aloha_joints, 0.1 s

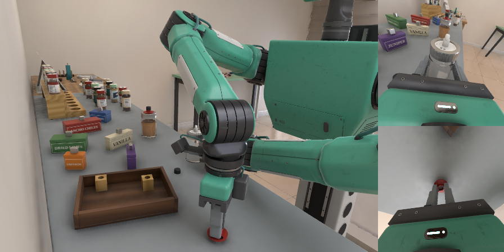R joints 107 -4 -118 78 -66 66 129, 577 121 26, 0 0 -100, -83 -56 0, 17. L joints 85 18 -115 119 -34 -24 -67, 416 -179 46, 14 -97 -22, -99 -15 0, 58. Torso joints 594. Base. Camera 857 414 355, -55 -78 -31, -82 56 3
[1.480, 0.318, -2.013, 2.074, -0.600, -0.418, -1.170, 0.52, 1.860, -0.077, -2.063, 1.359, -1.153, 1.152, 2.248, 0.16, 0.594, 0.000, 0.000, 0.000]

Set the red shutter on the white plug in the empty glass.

[1.480, 0.318, -2.013, 2.074, -0.601, -0.419, -1.171, 0.47, 1.912, -0.035, -2.033, 1.415, -1.134, 1.183, 2.231, 0.14, 0.594, 0.000, 0.000, 0.000]
